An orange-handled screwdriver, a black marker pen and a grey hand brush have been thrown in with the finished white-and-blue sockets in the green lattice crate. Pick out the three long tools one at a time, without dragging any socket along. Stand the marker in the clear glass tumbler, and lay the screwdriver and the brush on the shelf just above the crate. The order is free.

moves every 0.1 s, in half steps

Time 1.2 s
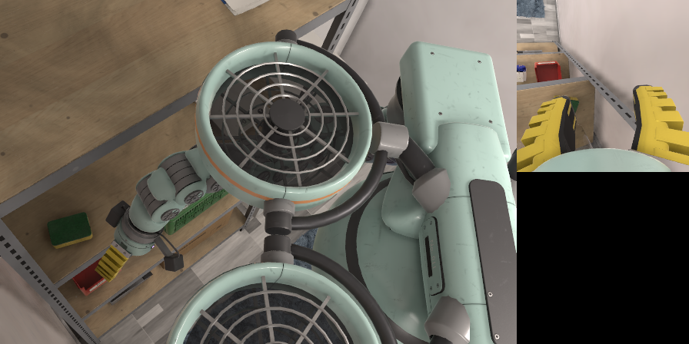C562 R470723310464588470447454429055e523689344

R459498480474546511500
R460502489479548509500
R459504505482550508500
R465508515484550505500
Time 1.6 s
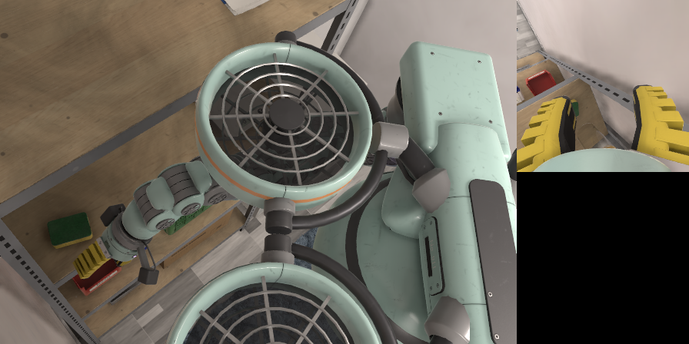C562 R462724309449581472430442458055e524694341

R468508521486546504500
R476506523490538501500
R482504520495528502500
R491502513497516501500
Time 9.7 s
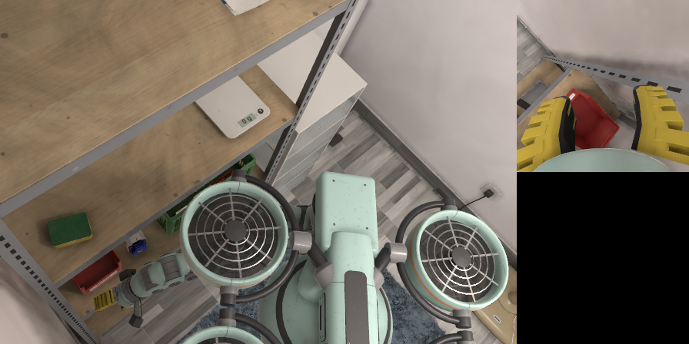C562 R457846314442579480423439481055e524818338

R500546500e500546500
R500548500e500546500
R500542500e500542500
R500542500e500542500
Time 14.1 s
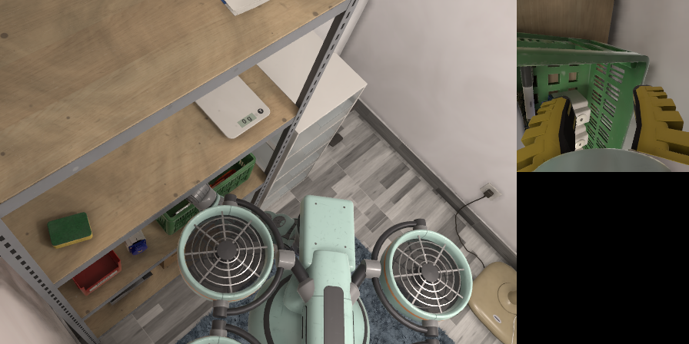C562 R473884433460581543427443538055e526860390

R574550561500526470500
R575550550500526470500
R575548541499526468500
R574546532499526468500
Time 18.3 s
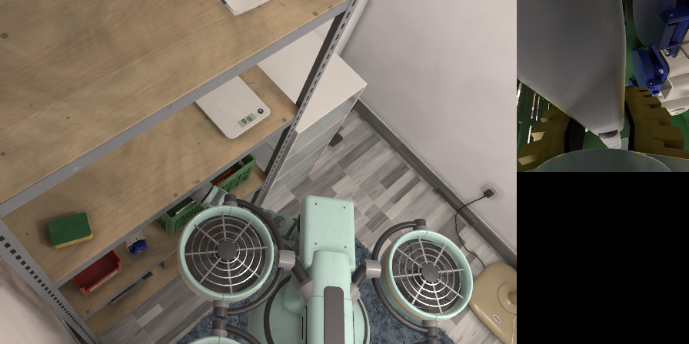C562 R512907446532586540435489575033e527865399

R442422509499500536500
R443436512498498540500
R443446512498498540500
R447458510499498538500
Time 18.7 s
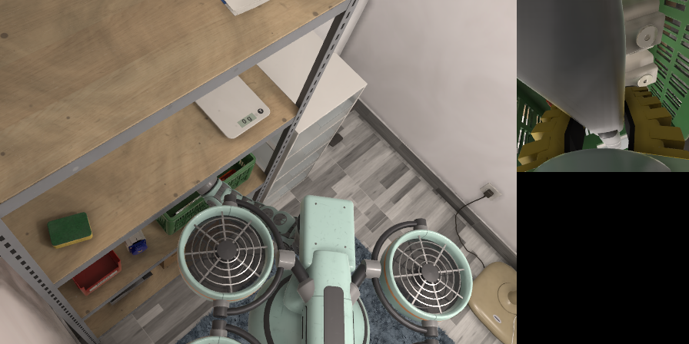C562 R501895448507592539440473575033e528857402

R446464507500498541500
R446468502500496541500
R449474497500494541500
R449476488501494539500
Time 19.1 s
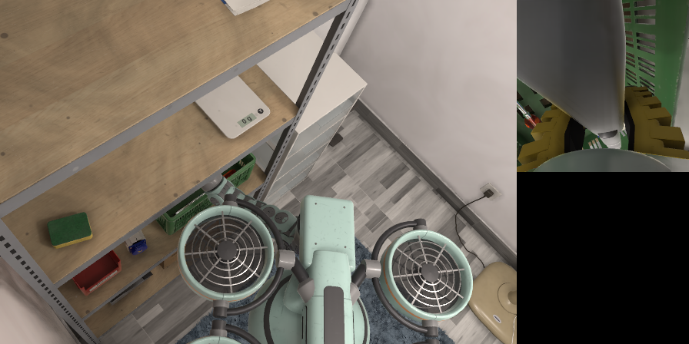C562 R490889448481590539447457573033e530856403

R453474481501494539500
R453474469499492538500
R457472462499490538500
R457468449502488538500
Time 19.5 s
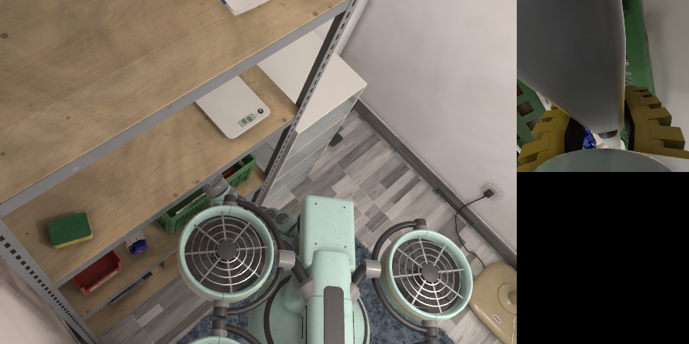C562 R481883442455581538456443570033e533861400

R461464435503484536500e513536464
R460460419504482534500
R465456410506480531500
R467456402508478527500
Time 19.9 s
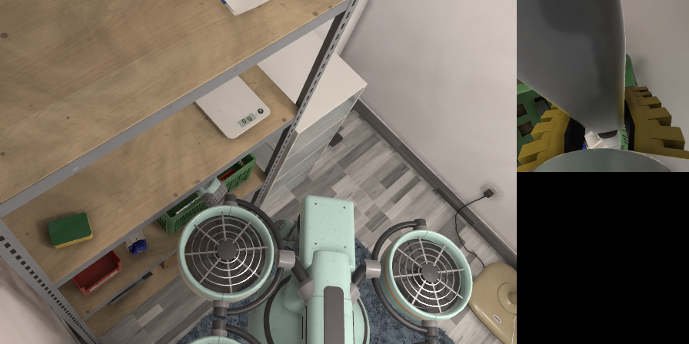C562 R474875425433567533462431562033e534867391

R469458399509476521500
R471464395507476516500
R476464395507476513500
R479472393505476512500
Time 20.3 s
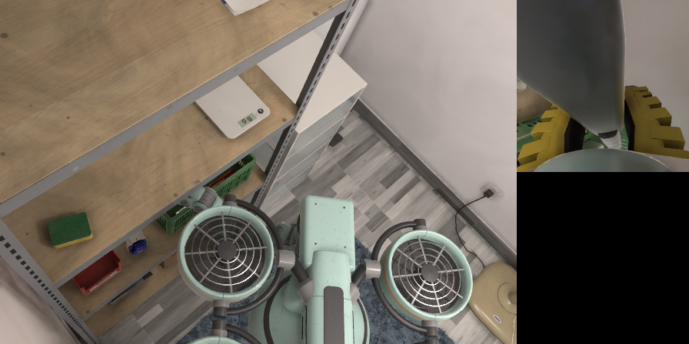C562 R469869406423558526461425553033e534869378

R483478390502476508500
R487490388498476504500
R489498387495478502500
R496508388490478497500
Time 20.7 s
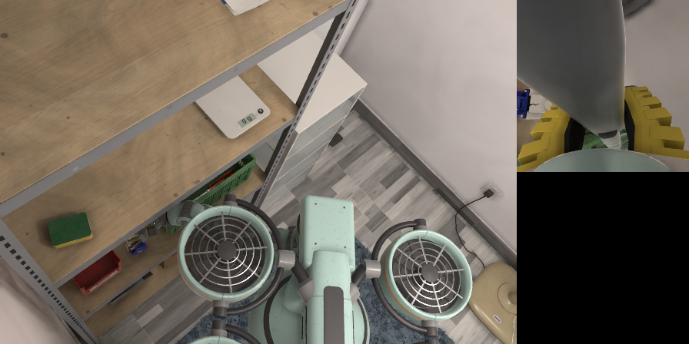C562 R466866381417555511456423546033e534870366

R500518388488478493500
R508524390486480492500
R512526390484480491500
R519526392483480489500e515502440
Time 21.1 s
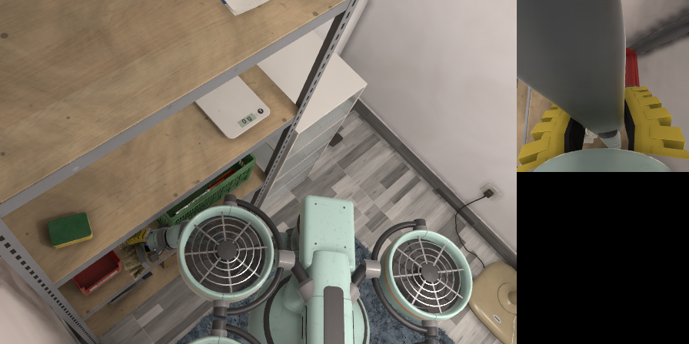C562 R468871359420559493445431546033e535871354

R521524391482480488500
R528524392483482486500
R531522394483482486500
R533516402483482486500
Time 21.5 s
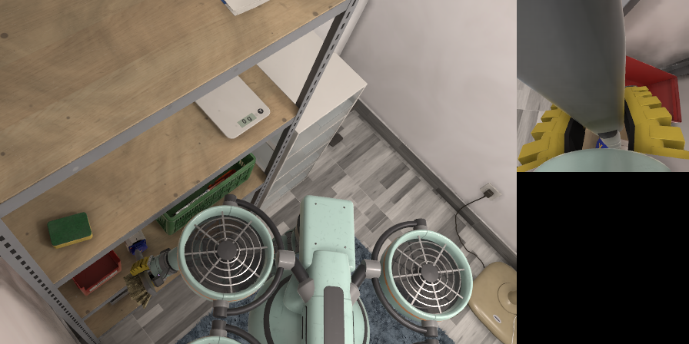C562 R474876337428565476433442546033e539872343

R532512413483482489500
R526508432489486491500
R520506452492490493500
R509502475
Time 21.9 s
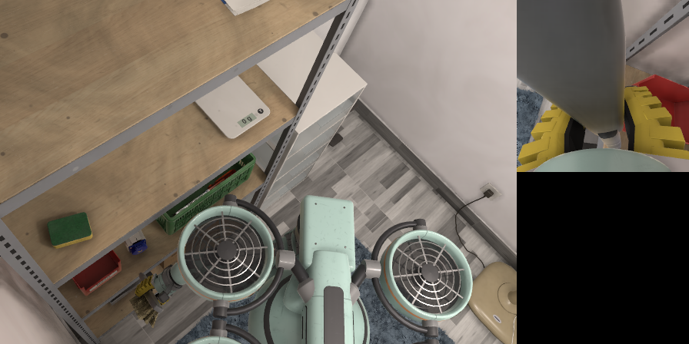C562 R479878324434567465426450544033e542872336

hold
hold
hold
hold
R500498500498500499500
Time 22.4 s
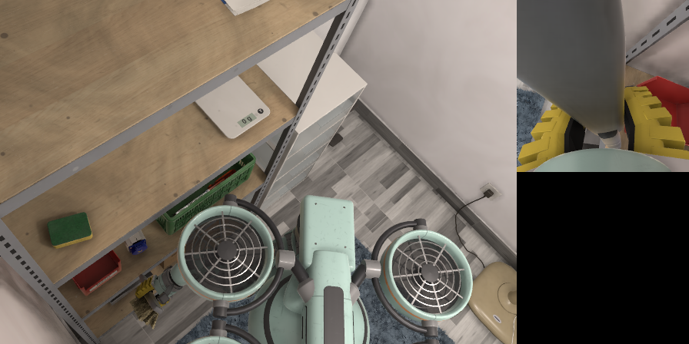C562 R479878324434567464425450544033e543872336

R500492500
R500486500e501484498
R500478500e502476496
R500472500e503470499
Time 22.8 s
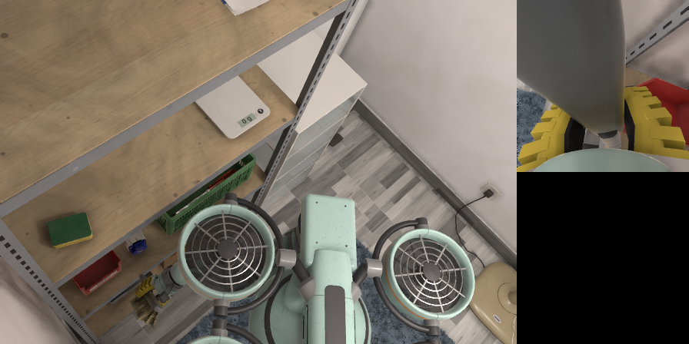C562 R479875324435567464425450544033e543869336

R501466503e500468500
R500458500e498460499
R500452500e498456499
R500448500e497452501
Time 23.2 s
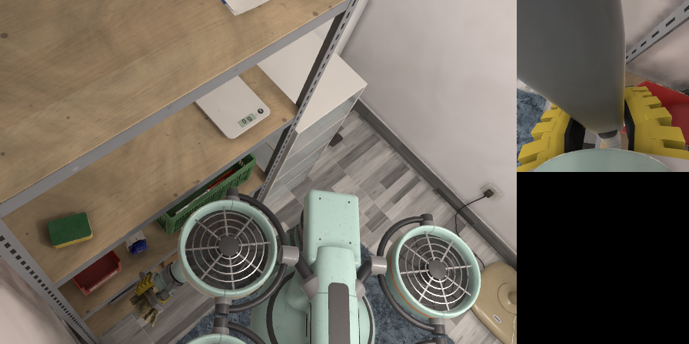C562 R479866324435566464425450544033e542861335

R500448500e497452501
R500454500e500454500
R500454500e500454500
R499454502e500454500
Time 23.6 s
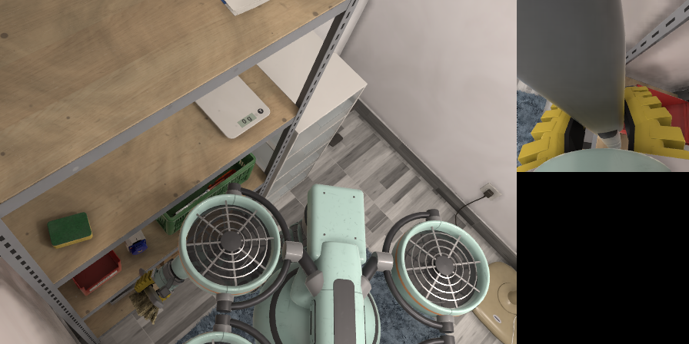C562 R479857324435567464425450544033e542852336

R499456502e500456500
R500456500e500458500
R500458500e500460500
R500458500e500460500
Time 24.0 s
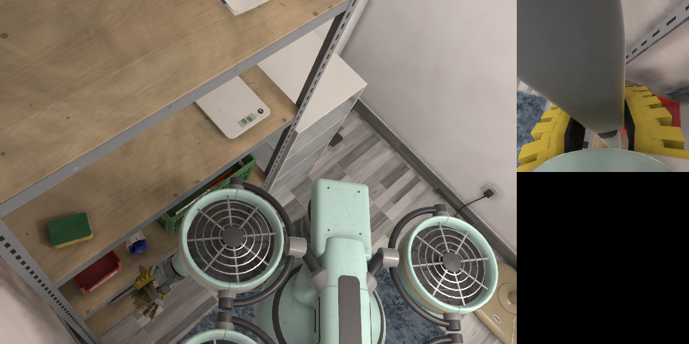C562 R479848324435567464425450544033e542843336

R500460500e500460500
R500458500e500460500
R500462500e500462500
R500460500e500462500
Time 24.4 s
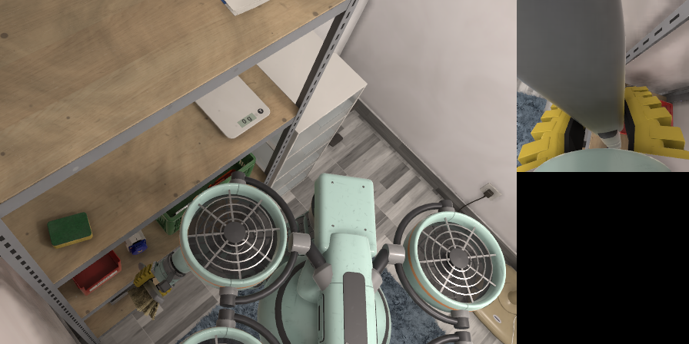C562 R479841324435567464425450544033e542836336

R500462500e500462500
R500460500e500460500
R500460500e500458500
R499456502e500456500
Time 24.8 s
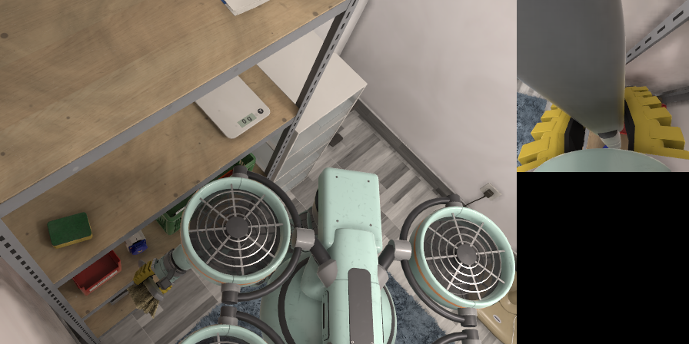C562 R479833324435567464425450544033e542828335

R499456502e500456500
R500456500e500458500
R500460500e500460500
R500460500e500460500
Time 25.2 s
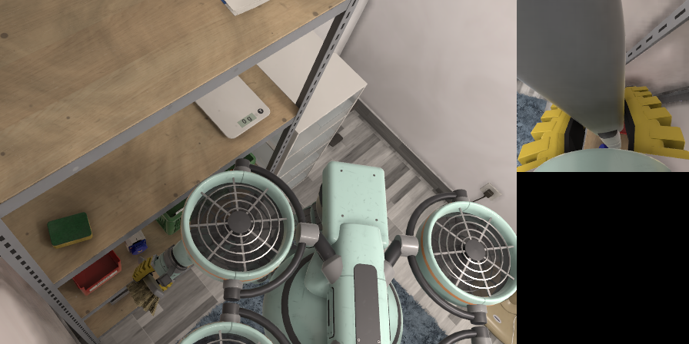C562 R479824324435567464425450544033e542819335

R500458500e500458500
R500456500e500458500
R500456500e500458500
R500458500e500458500
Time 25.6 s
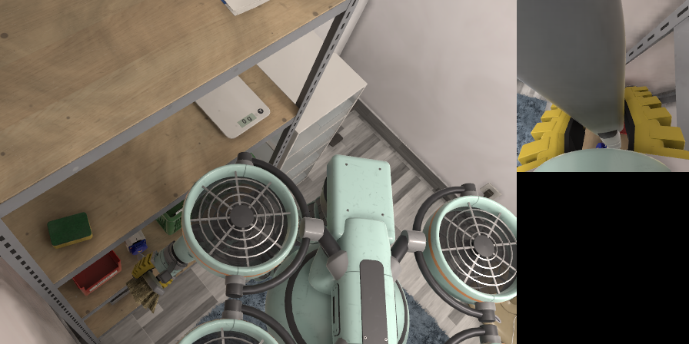C562 R479816324435567464425450544033e542811335

R500458500e500458500
R500460500e500460500
R500458500e500460500
R500460500e500460500
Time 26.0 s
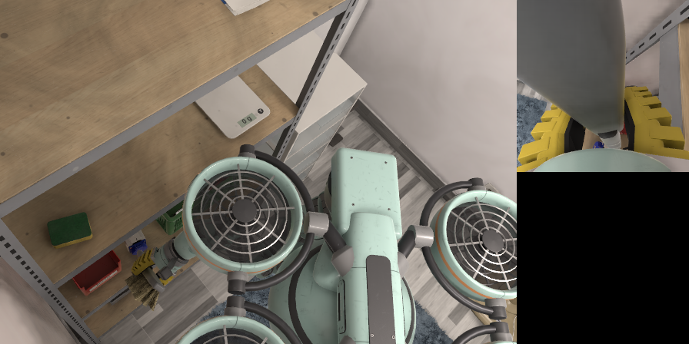C562 R479808324435567464425450544033e542803335

R500456500e500458500
R500460500e500460500
R499458502e499458502
R500456500e500456500
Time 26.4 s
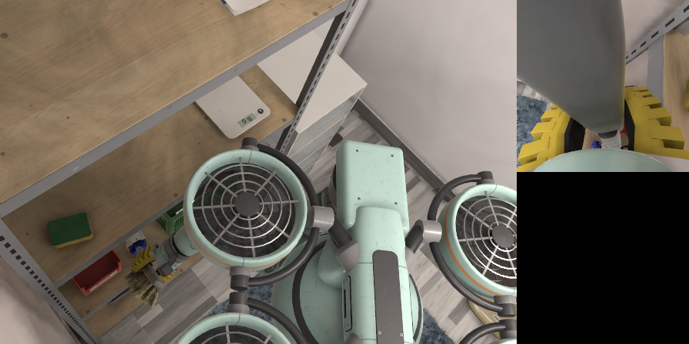C562 R479800324435567464425450544033e542795336

R500454500e500456500
R500456500e500458500
R500458500e500458500
R499456502e500456500
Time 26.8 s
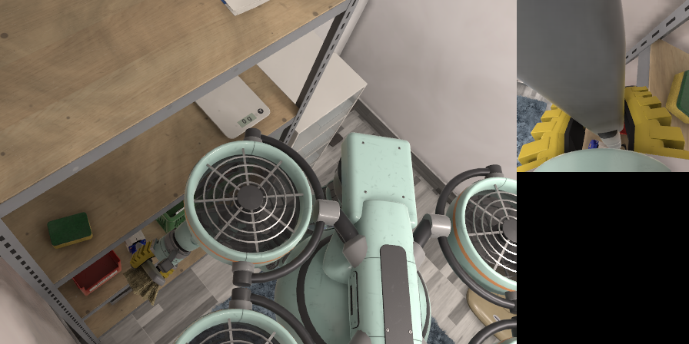C562 R479791324435567464425450544033e542786336

R500458500e500458500
R500460500e500460500
R500460500e500460500
R500464500e502462501
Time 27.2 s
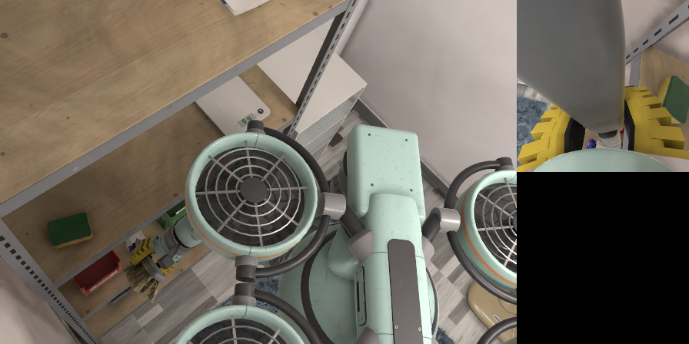C562 R479783324435567464425450544033e542778335

R499470502e504466502
R500478500e504476500
R500484500e503484499
hold
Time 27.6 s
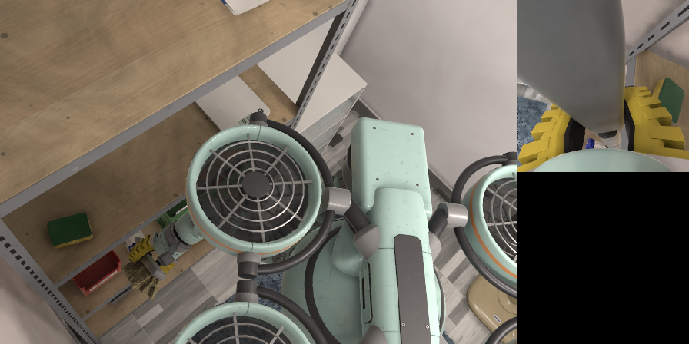C562 R479779324435567464425450544033e543773336

hold
hold
hold
R493496517509500505500
R483498534517500507500
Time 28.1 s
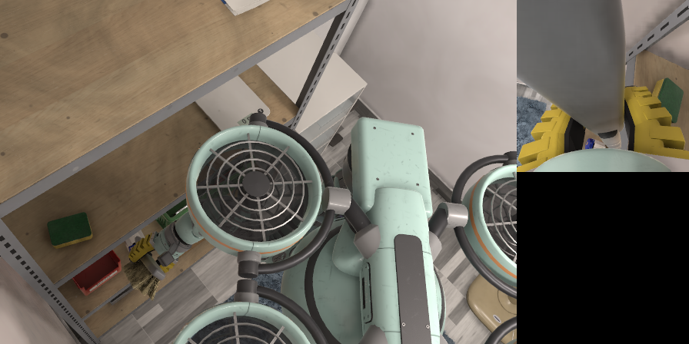C562 R479779324434567465426449543033e542773336

R476498555526500510500
R472500567533500511500
R472506580537500511500
R473514590538500510500
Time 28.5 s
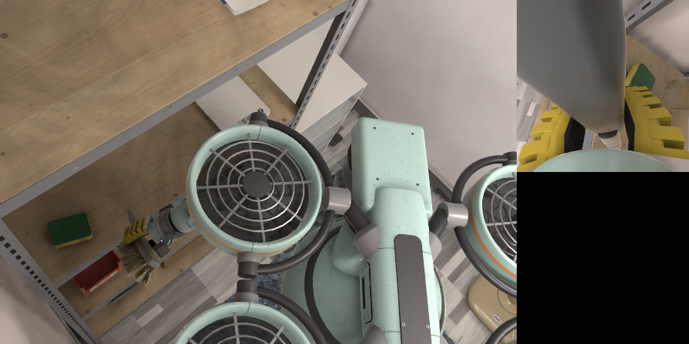C562 R473780337429568480430436531033e539774343

R480522599540498506500
R484526603542498503500
R491528607541498500500
R496530612540496497500
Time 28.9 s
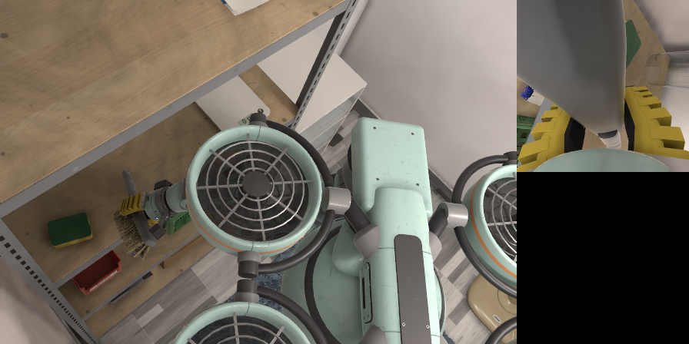C562 R470785358428569498431428510033e537778354

R503528616540494494500
R505524615539494492500
R506518613538492489500
R508514610537490486500
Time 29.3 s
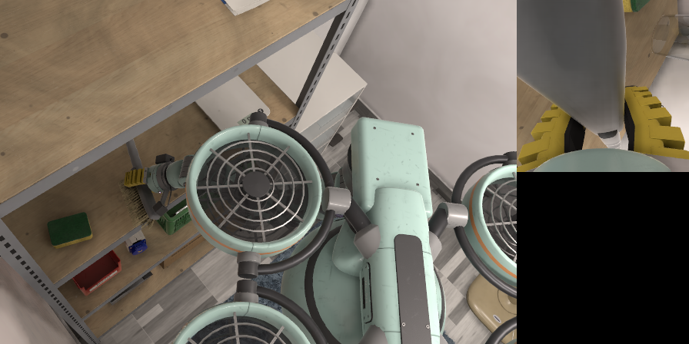C562 R470790381431571514428432488033e538780369

R511508609536488484500
R513502605535486483500
R514494603533484482500
R518494599531484481500
